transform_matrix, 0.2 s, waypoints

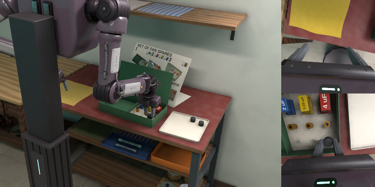R 392 -221 838, 17 1 -98, 3 -100 0, 27. L 244 287 917, 35 8 -93, 22 -98 0, 110. Base. Camera -855 -900 1702, 76 45 -46, 52 -85 3
right matrix: 0.984 0.031 0.175 0.392 0.030 -1.000 0.007 -0.221 0.175 -0.002 -0.985 0.838; gripper: 0.027
left matrix: 0.909 0.220 0.353 0.244 0.206 -0.976 0.077 0.287 0.362 0.002 -0.932 0.917; gripper: 0.110
base: 0.000 0.000 0.000

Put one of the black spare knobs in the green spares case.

right matrix: 0.984 0.031 0.175 0.391 0.030 -1.000 0.007 -0.221 0.175 -0.002 -0.985 0.836; gripper: 0.000
left matrix: 0.909 0.220 0.353 0.245 0.206 -0.976 0.078 0.287 0.362 0.001 -0.932 0.917
